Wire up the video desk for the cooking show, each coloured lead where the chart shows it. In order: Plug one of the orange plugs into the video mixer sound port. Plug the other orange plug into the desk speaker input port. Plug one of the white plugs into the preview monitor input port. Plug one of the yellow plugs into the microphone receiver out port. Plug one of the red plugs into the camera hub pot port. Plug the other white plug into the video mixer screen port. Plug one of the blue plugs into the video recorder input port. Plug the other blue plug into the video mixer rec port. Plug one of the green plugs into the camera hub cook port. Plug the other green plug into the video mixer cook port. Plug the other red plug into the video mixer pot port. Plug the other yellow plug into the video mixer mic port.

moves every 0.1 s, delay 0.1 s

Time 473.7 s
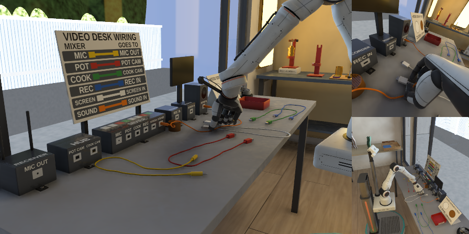C514 R540594562469594513540500592005t525548654i525586656m509562600r486558592l469556580e622463505

Rm500500503l501500502
Rm500500503l500500502
Rm500501503l500500502
Rl500499502
Rl501499501
Rl501499501
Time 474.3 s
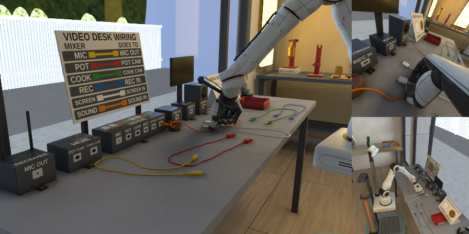C514 R540594562469594513540500592007t525547655i525587657m509562605r486557594l469556584e622463505

R501498500t500497500i500503500
R501491502t499493500i499507500
R502485506500502501500
R504488516500504501500t500496500
R507495524500505500500
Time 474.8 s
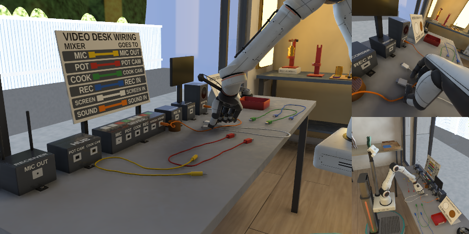C514 R541590563468594514541500591015t524541655i524593657m509562605r486557594l470555585e624462505

R508499528500505500500
R508499528501505500500
R506501525501505500500
R504502521500504500500
